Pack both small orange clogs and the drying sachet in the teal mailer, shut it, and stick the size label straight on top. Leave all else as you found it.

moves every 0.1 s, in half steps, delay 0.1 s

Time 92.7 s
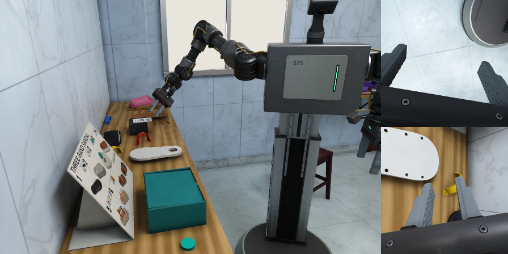C520 R452605595451563440439426472030e526508637 L629603440491600503526500596098e690515427

B442503457
B448502463
B456501470
B463501475
R499498493 L501502494 B471501480
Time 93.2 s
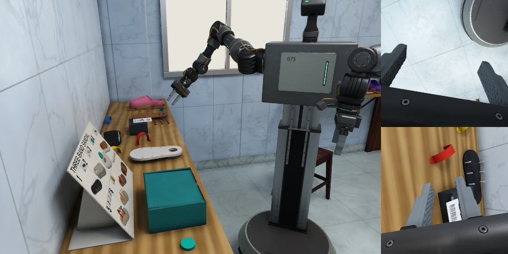C520 R470605646443563448436426481030e547508675 L623603468491600504541500591098e681515444

R498500495 B481501487
R496500494 L502500496 B491500495
R497500492500500500500
hold
L499502497
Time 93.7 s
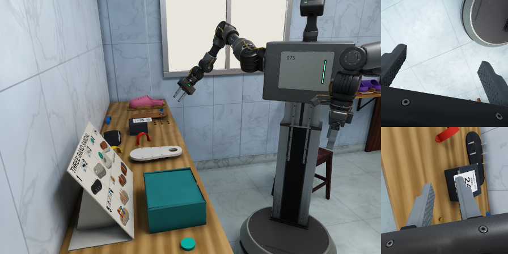C520 R475605657441563449435426483030e552508681 L623603474491600504543500590098e681515447

L499500502500498500500
hold
hold
hold
hold
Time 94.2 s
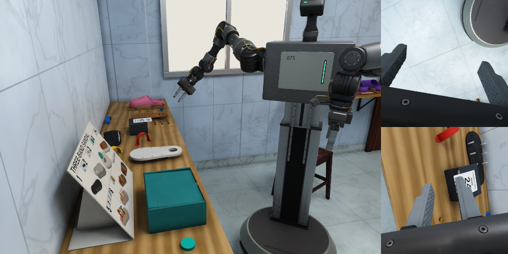C520 R475605658441563450435426484030e552508682 L622603474491600504543500590098e681515447

hold
hold
R497500503
R479506512
R456512524
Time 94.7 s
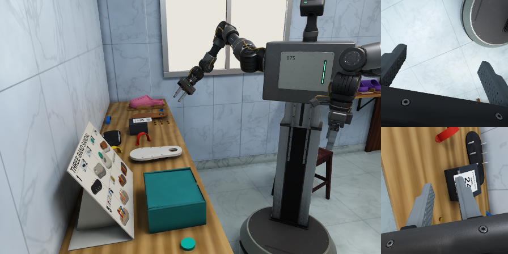C520 R475605658441563450435426484030e551509682 L622603474491600504543500590098e681515447

R430520536
R412524548
R403528552
R402526554
R405526553
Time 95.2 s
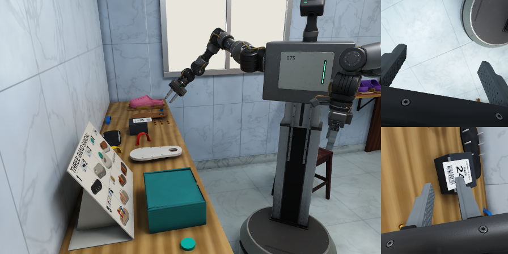C520 R456610668441563449435426484030e540523682 L622603474491600504543500590098e681515447

R410524551
R423520542
R442516531
R470510517
hold
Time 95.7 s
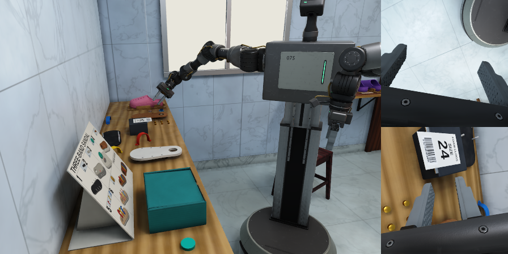C520 R438615678441563449435426484030e529539679 L622603474491600504543500590098e681515447

R502498501
hold
hold
hold
R501520483e510512507
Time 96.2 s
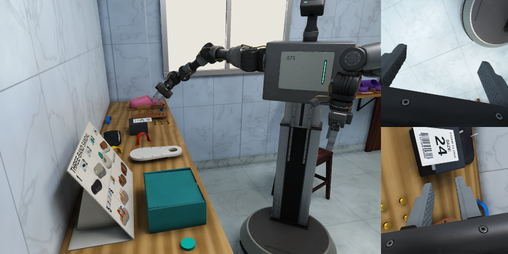C520 R437615678441563450435426484030e529539679 L622603474491600504543500590098e681515447

R506540463
R509562442
R510574434e505534503
R508578431e503544499
R500568438e503550497
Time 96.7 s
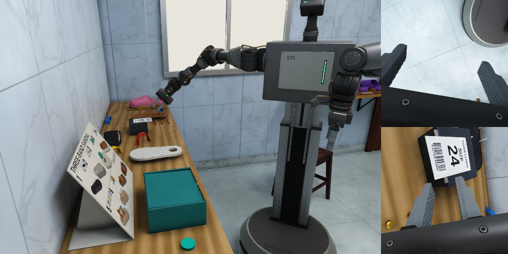C520 R439628667441563449435426484030e531547680 L622603474491600504543500590098e681515447

R489548453e489542491
R477530469e482538487
R466514482e481528485
R462506487e479528484
R465500490e476522485
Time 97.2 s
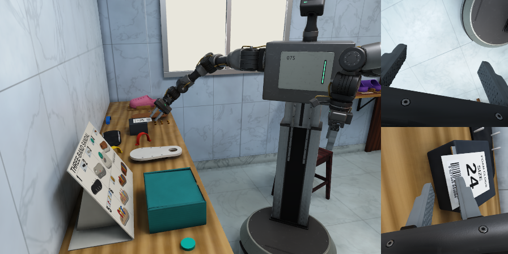C520 R434637658441563450435426484030e527556677 L622603474491600504543500590098e681515447

R470490493e484508488
R484480497
R495474497
R499480497
hold
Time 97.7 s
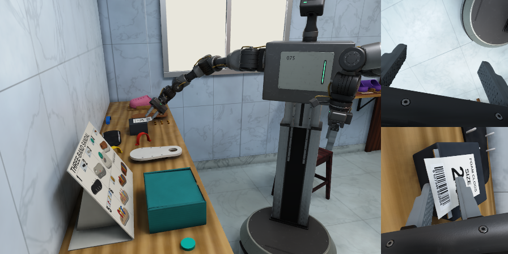C520 R429633657441563450435426484030e525555676 L622603474491600504543500590098e681515447

R500498500
R499500502500498500470
hold
hold
hold
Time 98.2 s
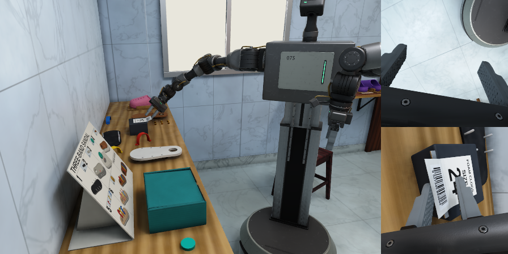C520 R429633657441563449435426483022e525554676 L622603474491600504543500590098e681515447

hold
hold
hold
hold
R498482499
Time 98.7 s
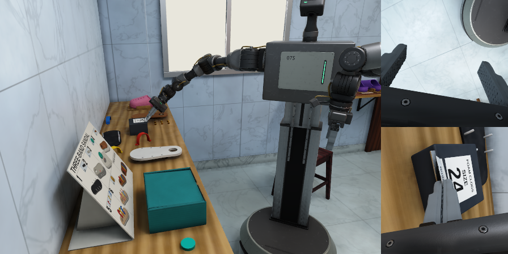C520 R429633657441563449435426483000e525555676 L622603474491600504543500590098e681515447

R496466498
R495454497
R495452497
R494444499
R495436497
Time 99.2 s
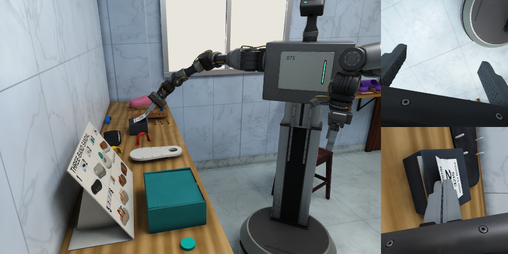C520 R428623656441563449435426483000e526547677 L622603474491600504543500590098e681515447

R503420495
R512412484
R515430448
R514458407
R511482382
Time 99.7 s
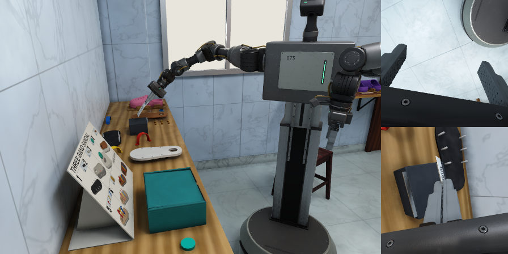C520 R430606647441563449435426483000e530534679 L622603474491600504543500590098e680515447

R507490375
R507494375
R509494376500500500500
R510492377
R509490374
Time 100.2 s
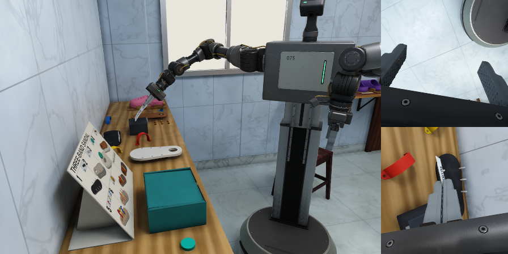C520 R432604618441563450435426483000e525532676 L622603474491600504543500590098e681515447

R509492376
R507494375
R509494376
R509492376e441516455
R508490378
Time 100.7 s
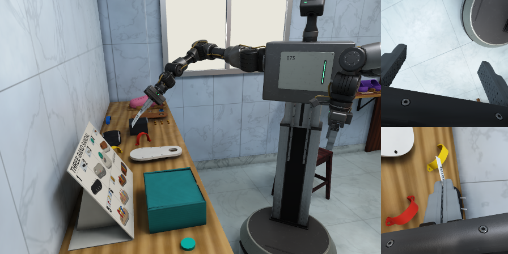C520 R434603588441563450435426483000e512534667 L622603474491600504543500590098e681515447

R509490376
R513494376500502500500
R519494377
R527492380
R534492383
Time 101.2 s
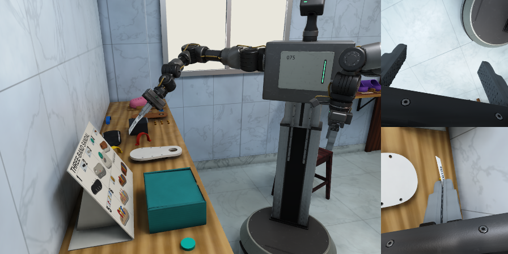C520 R438601558441563450435426484000e496537651 L622603474491600504543500590098e680515447

R542492385
R551492389
R559492391
R564492395
R567492397
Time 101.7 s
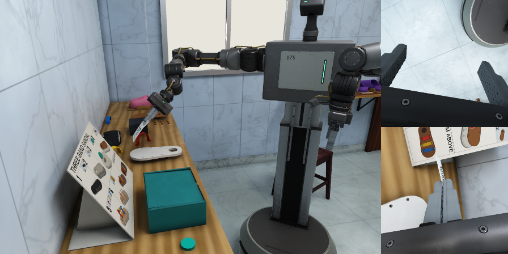C520 R450599531441563450435426484000e484541628 L622603474491600504543500590098e680515447

R569492398
R569494398e473506358
R569494398
R570492396
R571494398e504476339
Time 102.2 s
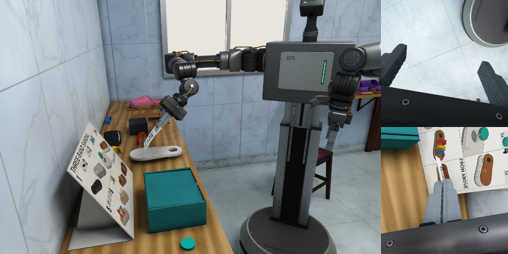C520 R467598506441563450435426484000e478543595 L622603474491600504543500590098e681515447

R572494397e518456337
R568492399e533436343
R570492400500502500500e548432344
R570492400e562428350
R570492400e574428362
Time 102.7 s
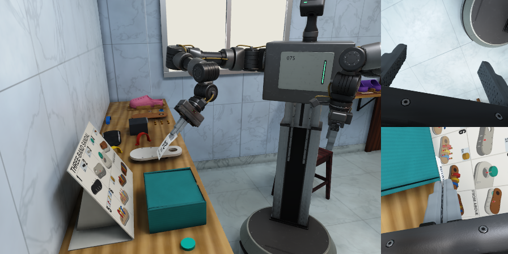C520 R484596481440563450435426484000e487529557 L622603474491600504543500590098e680515447

R571494398e585432372
R568494399e592438386
R567492403e591462399
R557492420500500500500
R543496440
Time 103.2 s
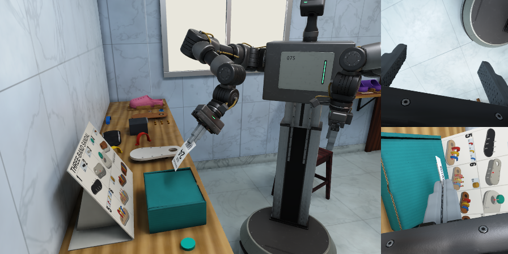C520 R500594458440563450435426484000e507518530 L622603474491600504543500590098e681515447

R523498469
hold
hold
hold
R500500500
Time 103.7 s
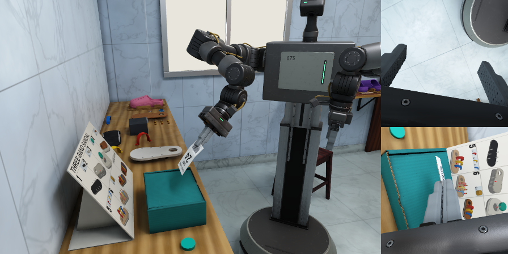C520 R503594454440563450435426484000e510518527 L622603474491600504543500590098e681515447

R488508501
R465524504
R438544511500502500500
R415560513e456540533
R412562514500502500500e458540534
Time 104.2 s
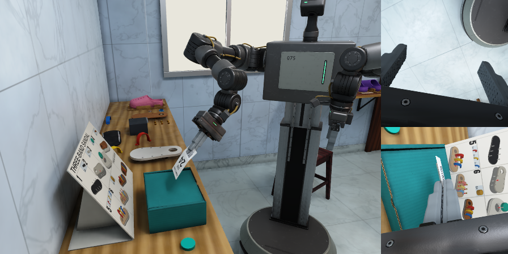C520 R493601455440563451435426485000e505524531 L622603474491600504543500590098e681515447

R424556511500502500500
R450546508e470544526
R476538504e479544517
R496534505e491532505
R514532504e502524496
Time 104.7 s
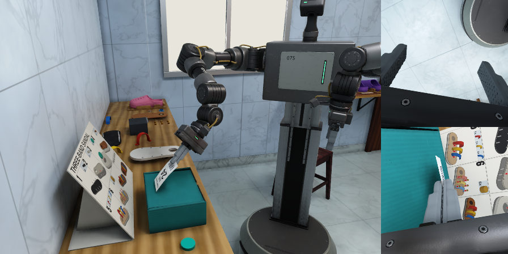C520 R482613457439563452435426485000e499533536 L622603474491600504543500590098e681515447

R522532504e508520488
R528534506
R526536505
R522538506
R515538505
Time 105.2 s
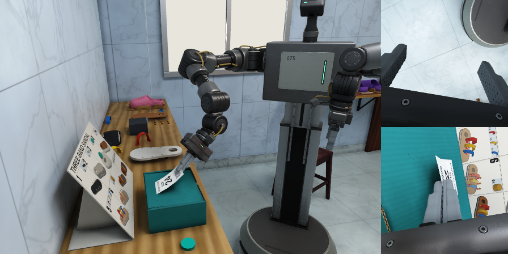C520 R487621458439563452435426485000e501539533 L622603474491600504543500590098e681515447

R510534502
R508534502
R506530501
R504524502500500500515
hold
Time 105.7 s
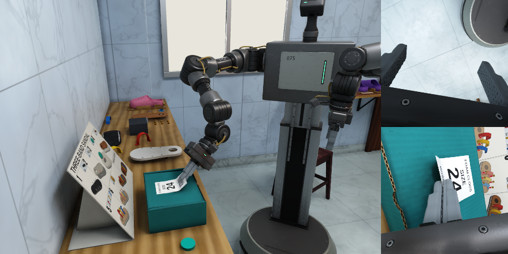C520 R489629458439563452435426486000e502544532 L622603474491600504543500590098e681515447

hold
R502500501
hold
hold
hold
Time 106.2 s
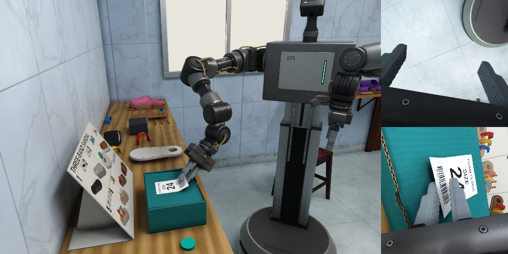C520 R489630458439563452435426485015e502545532 L622603474491600504543500590098e681515447

hold
R512494503
R526490505
R539488507e515496487
R541492508501500498500e515492483
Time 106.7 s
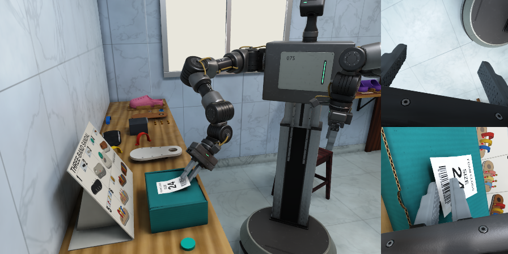C520 R493628459439563452434426485015e503544531 L622603474491600504543500590098e681515447

R530494503502500490500e503492497
R511496496505502480500e489488510
R496494489507502470500e480482524
R489494486507500466485e474480528
R473506487505498474500e474494528
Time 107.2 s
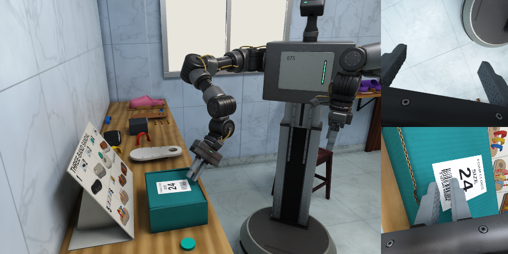C520 R496627458451575455423439483015e501541533 L622603474491600504543500590098e681515447

R459520488502498486500e482510520
R463530490e491520509
R478530494e499518502
R492520498e500512500
R497506501
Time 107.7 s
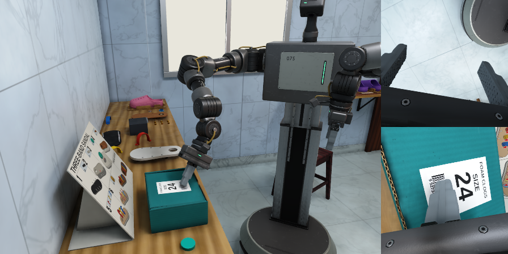C520 R490632456456578455419444482000e499543536 L622603474491600504543500590098e681515447

R491494500
R479482497
R458482492
R446490488
R458508492
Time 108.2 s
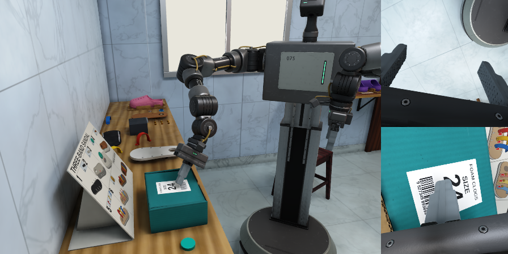C520 R483630455456578455419444482000e498543537 L622603474491600504543500590098e681515447

R480520495
R496520498
R498506499
R492494498
R479482497
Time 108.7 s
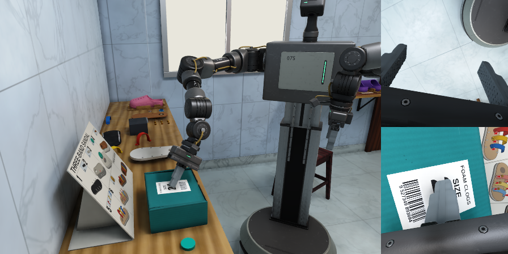C520 R480631454456578455419444482000e498545537 L622603474491600504543500590098e681515447

R458482492
R448490489e501494498
R459508492
R482520496
R496520498
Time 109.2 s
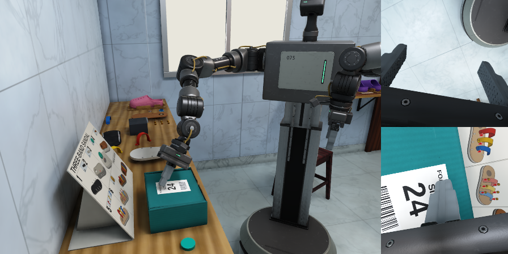C520 R471631452456578455419444482000e498545537 L622603474491600504543500590098e680515447

hold
R500506500
hold
hold
R502486501501500498540
R508464502501500498540
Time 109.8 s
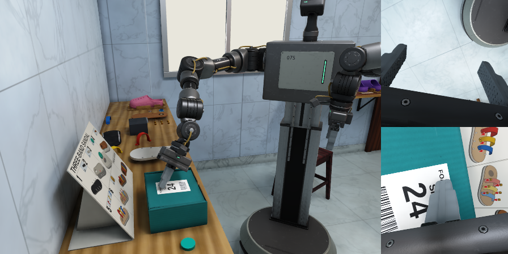C520 R471631452456578455419444482000e498545537 L622603474491600504543500590098e680515447

R531440505500500500540
R554432512500500500538
R568430516e497448505
R566434515e503450499
R554448512
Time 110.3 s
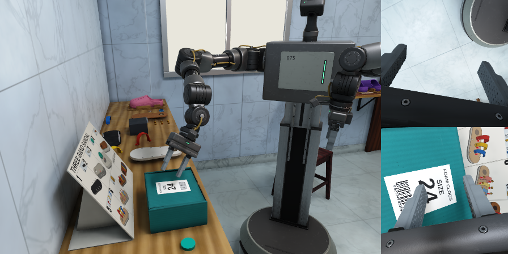C520 R483616455456578455419444482050e496534539 L622603474491600504543500590098e681515447

R541462508
R522482506
R510492502
hold
hold
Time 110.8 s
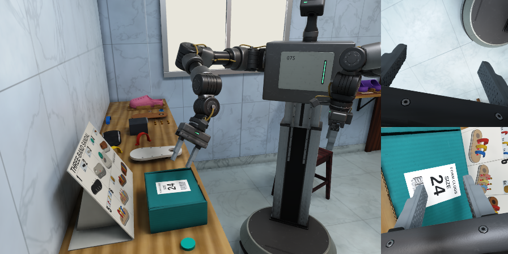C520 R488611456456578455419444482050e497530539 L622603474491600504543500590098e681515447

hold
hold
hold
hold
hold
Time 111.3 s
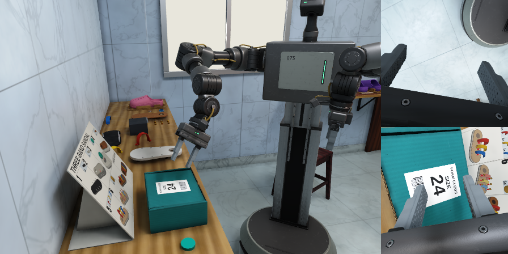C520 R488611456456578455419444482050e497530539 L622603474491600504543500590098e681515447

hold
hold
hold
hold
hold
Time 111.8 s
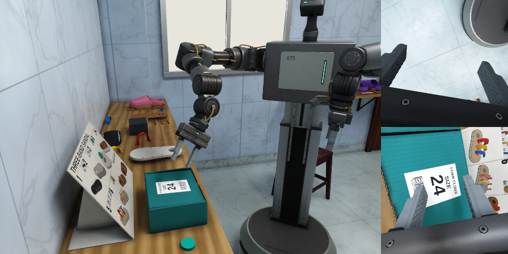C520 R488611456456578455419444482050e497530539 L622603474491600504543500590098e681515447

done
